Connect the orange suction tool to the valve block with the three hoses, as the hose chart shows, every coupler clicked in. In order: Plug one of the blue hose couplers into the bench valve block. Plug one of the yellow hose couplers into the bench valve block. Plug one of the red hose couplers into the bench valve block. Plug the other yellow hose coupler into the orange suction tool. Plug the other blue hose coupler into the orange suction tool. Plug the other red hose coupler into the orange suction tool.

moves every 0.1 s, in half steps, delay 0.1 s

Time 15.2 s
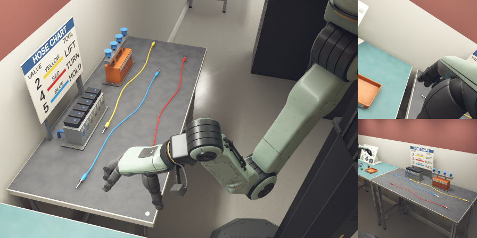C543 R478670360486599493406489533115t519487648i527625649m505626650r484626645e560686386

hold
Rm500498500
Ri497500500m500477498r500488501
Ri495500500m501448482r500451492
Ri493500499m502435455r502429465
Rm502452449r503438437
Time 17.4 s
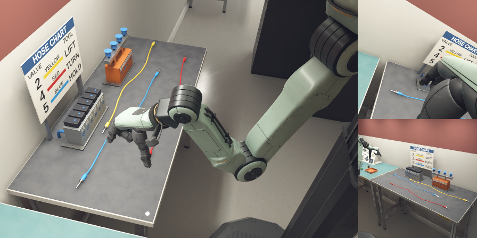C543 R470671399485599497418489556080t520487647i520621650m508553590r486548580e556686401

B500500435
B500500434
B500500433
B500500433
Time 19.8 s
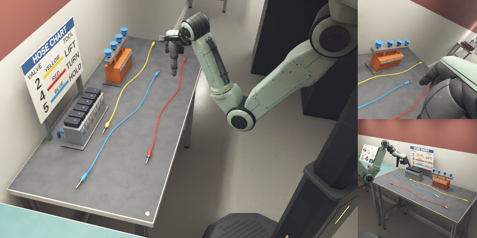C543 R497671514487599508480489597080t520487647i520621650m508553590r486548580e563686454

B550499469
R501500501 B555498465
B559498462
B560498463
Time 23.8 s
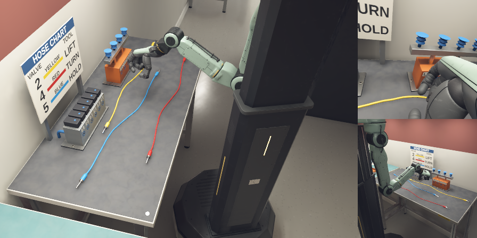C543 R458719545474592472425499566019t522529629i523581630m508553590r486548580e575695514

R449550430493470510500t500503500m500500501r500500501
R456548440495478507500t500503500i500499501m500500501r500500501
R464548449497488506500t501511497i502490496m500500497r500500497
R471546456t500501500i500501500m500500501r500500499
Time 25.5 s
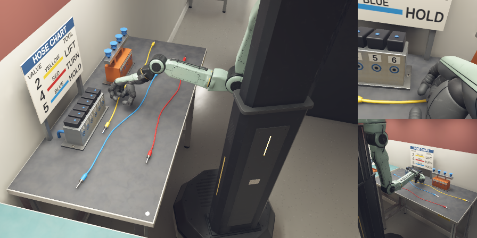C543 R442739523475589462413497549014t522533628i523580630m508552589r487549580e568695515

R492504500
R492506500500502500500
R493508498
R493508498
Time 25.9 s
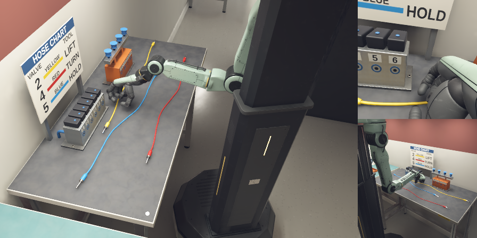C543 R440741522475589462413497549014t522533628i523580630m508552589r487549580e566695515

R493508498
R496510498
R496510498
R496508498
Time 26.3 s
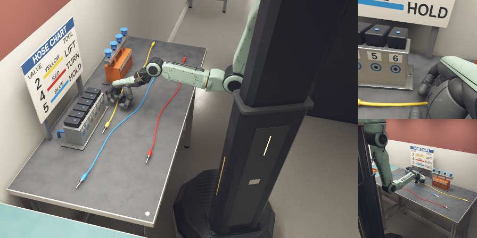C543 R438743522475589462413497550014t522533628i523580630m508552589r487549580e565694516

R496510498
R497510500
R499510499
R500510500
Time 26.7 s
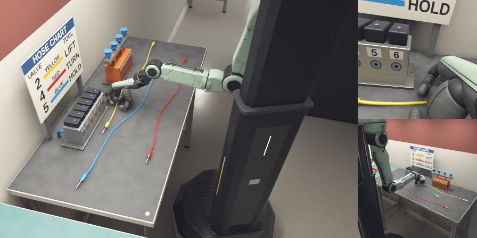C543 R437745522475589462413497549014t522533628i523580630m508552589r487549580e564694516

R500512500
R500514500
R500500500
Rt499499501
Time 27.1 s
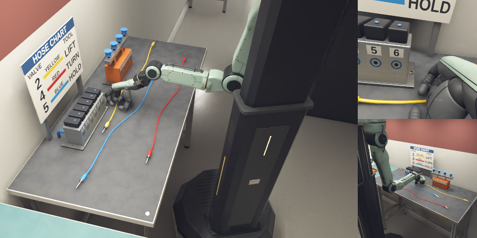C543 R437746522474589462413496550014t523533628i523580630m508552589r487548580e564694516

hold
hold
hold
hold
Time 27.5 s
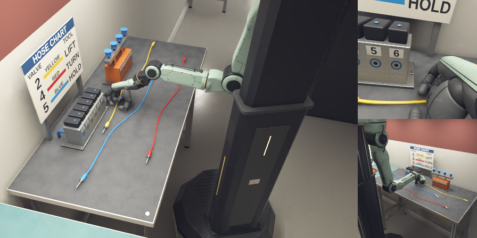C543 R437746522475589462413497550014t523533628i523580630m508552589r487549580e564694516

hold
R512500492500496500500t499500501
R526500484500492500500
R532502476500490500500r500499500
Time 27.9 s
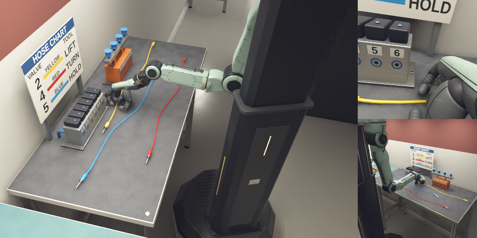C543 R438746521475589462413497548014t522533628i523580630m508552589r487549580e565694515

R528502472500490500500
R520502465500490500500
R510502461499488501500t500498500
R503502459499486501500r500501500
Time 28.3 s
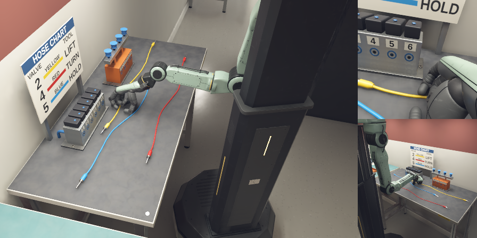C543 R444746515478589461409496542013t522534629i523580630m508552589r487548580e570695514

R498502459500486500500
R496502460499488499500
R495502459499490499500
R495502459500488500500t500499501
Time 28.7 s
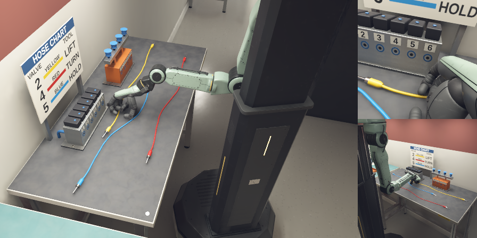C543 R444746506482589458406497533015t522532628i523580630m508552589r487549580e569695514

R493502460500488500500
R490502460499490501500
R488502460499494501500
R487502463500494500500r500499500
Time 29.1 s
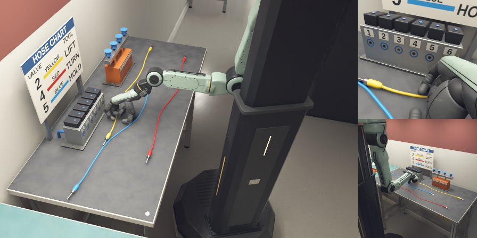C543 R443746497486589457403496525015t522532629i523580630m508552589r487549580e567695513

R489502470
R492502483
R497502494499498501500
hold
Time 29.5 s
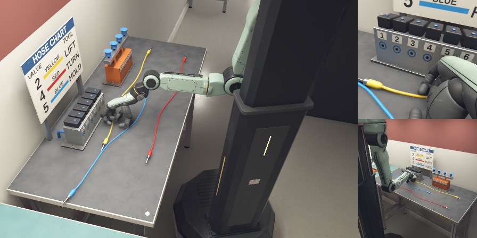C543 R441746491487589457403497522015t522532629i523580630m508552589r487548580e564694513

Rr500501500
hold
R500498500
R500480500
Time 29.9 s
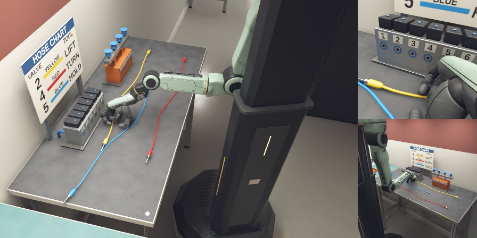C543 R441746491487589456402497521015t522532629i523580630m508552589r487548580e564694513

R497462494500502503500
R493456471497504511500t500501500
R488462443492504521500
R481476411490506528500
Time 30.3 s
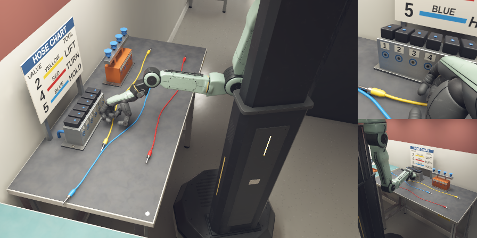C543 R440739488483588455403493523015t522532629i523580630m508552589r487549580e566694512

R475486393489508529500
R472488390491508517500
R472486395496508501500
R471486394498508491500
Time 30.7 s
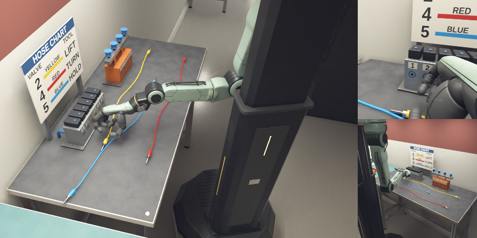C543 R434735467466580451407478529014t522533629i523580630m508552589r487549580e566694510

R468486385499510487500
R467484381499510484500
R467484381499510484500
R467490387501508486500
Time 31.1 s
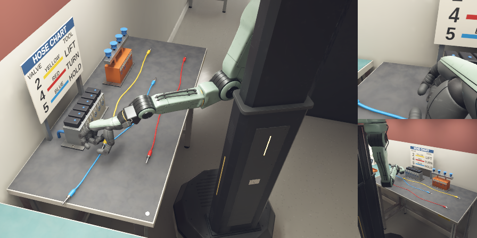C543 R427732442470583453408487536014t522533629i523580630m508552589r487549580e551690499

R469498395501508486500
R476510411499506490500
R482520430499502496500
R488526451
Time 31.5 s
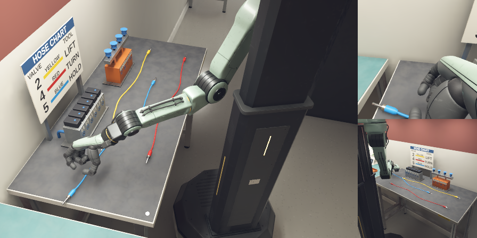C543 R420732418475585454409496542014t522533629i523580630m508552589r487549580e535681483

R493526471500500500500
R498520486
hold
hold
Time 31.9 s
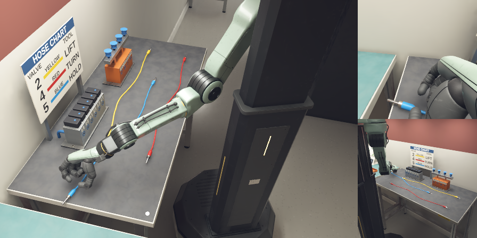C543 R418737410476586454409497542014t522533629i523580630m508552589r487549580e530675477

hold
hold
R493512493
R486522485499500501500
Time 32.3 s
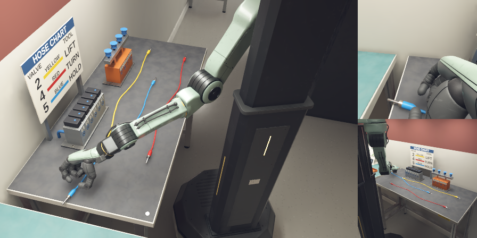C543 R419737410476585454409497542014t522533629i523580630m508552589r487549580e530675477

R482528484
R486532488
R493528493
R499522499
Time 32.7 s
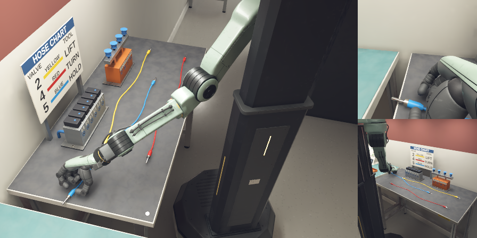C543 R415744407475585454409496542014t522533629i523580630m508552589r487549580e524669473

R500510500
R501506501500500500500
Rt499499500
hold
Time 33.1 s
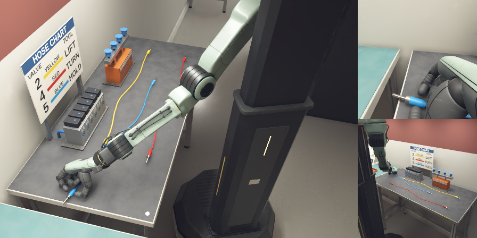C543 R415746407475585453409496542014t523533629i523580630m508552589r487549580e522667471

R501504501500500500500
hold
hold
hold
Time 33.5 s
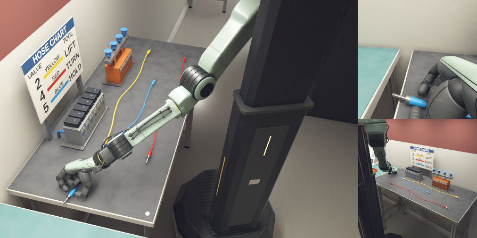C543 R415746407475585453409497542014t523533628i523580630m508552589r487549580e522667471

Rt499500501i500498500
Rt499504501i500495500
Ri501495500
Ri501495500
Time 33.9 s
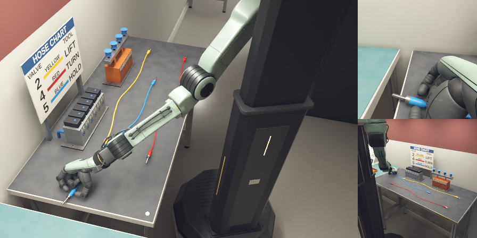C543 R415746407475585453409497541011t523535629i523577631m508552589r487549580e522667471

Rt500502500i501495500
Rt499502500i500495500
Rt499502500i500495500
Rt499503500i500495500
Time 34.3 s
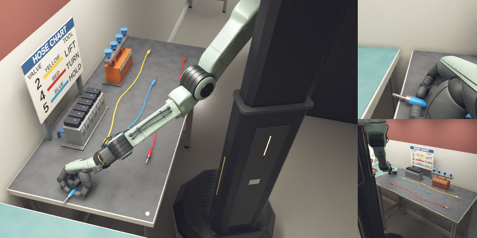C543 R415746407475585453409496541005t523538629i524571631m508552589r487549580e522667471

Rt499503500i501495500
Rt500503499i501496498
Rt501513494i503487493m500500497r500500497
Rt502522488i504479486m500500496r500500496
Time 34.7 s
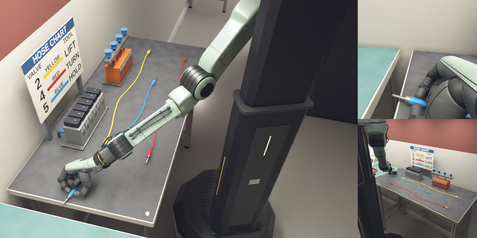C543 R415746407475585453409496542002t523539629i525568631m508552589r487549580e522667471

R500500503t502525486i504477484
R500480503i504477485m500500496r500500497
R501458504t503523488i504478486m500500496r500500497
R506450519500502500500t502519490i503482489m500500496r500500497
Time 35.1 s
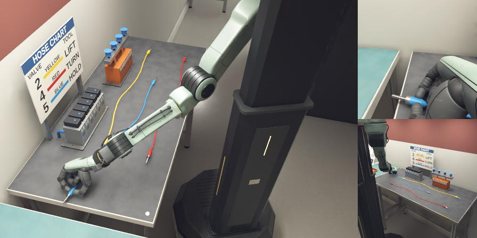C543 R415743407475585453409496542000t522541628i525567631m508553584r487549575e523668472

R513454535500504500500t502516491i503484490m500500496r500500497
R517460542499506499500t502520489i504481487m500500496r500501497
R522472551497522497500t503522487i504479485r500501497
R527486562496540496500t503524486i503477484m500500497r500501497
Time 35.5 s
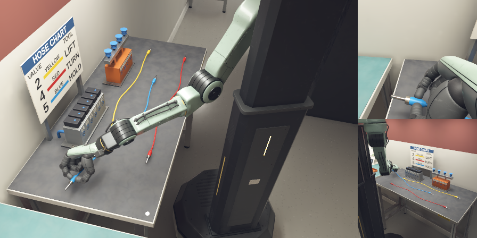C543 R418733415473585454411497546000t522540629i526567631m508553579r487549571e530676479

R535494582496550496500i505477484m500501497r500501497
R541498601496552496500
R543500612495552494500r500501498
R543498615496552493500
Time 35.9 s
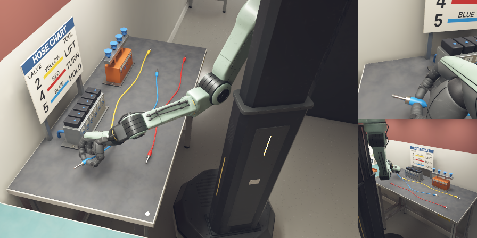C543 R425732435461584463434503575000t522541629i525567631m508554576r487551568e539683484

R543498612497552494500
R542500611497552494500
R540500612496552493500
R540498612496552493500
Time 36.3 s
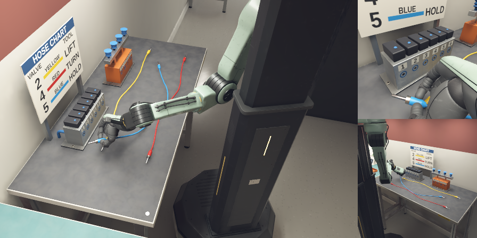C543 R435731460453585476468508594000t522541629i525567631m508554576r487551567e547688492

R542498614497552494500
R541498609497552494500
R534500594496548493500
R522500577497544494500
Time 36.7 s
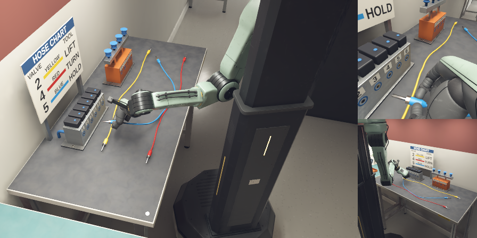C543 R444731485450586492506513599000t522541629i525567631m508554576r487551567e550690497

R503502562499532496500
R484506553500518497500
R471508537t503523487i505478485r500501500
R469508520t503519490i504482488m500501499
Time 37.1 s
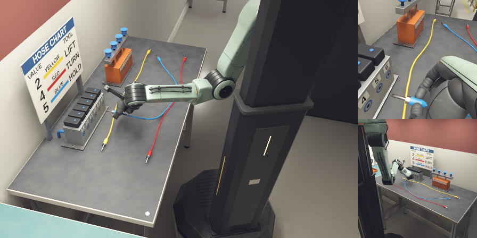C543 R443732498451587500525514596000t522541629i525567631m508554576r487551567e547689499

R478504509t503521488i504480486
R489500502t503523487i505478485
hold
R499498501t503519490i504482488r500500499
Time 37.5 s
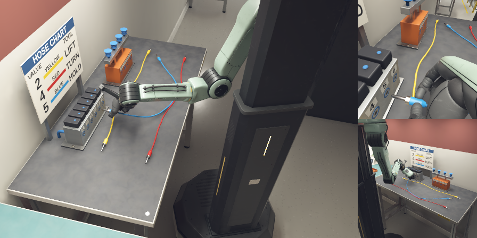C543 R439733500452588500525514596001t522541629i525567631m508555575r487552567e543688499

Rt502515492i503485491m500500498r500501498
Rt502511494i503489493m500500499
Rr499500500
Ri502489493m500500501
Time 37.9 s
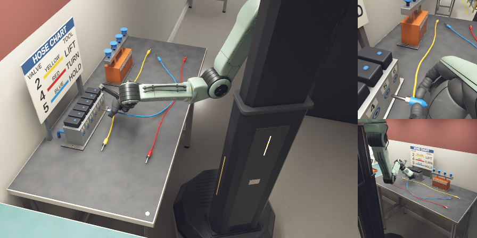C543 R439733500452587500525514596001t523540629i526567631m508555574r487553566e542688499

R500500500
R500500500500502500500
R497500500499510496500
R496502501499520493500
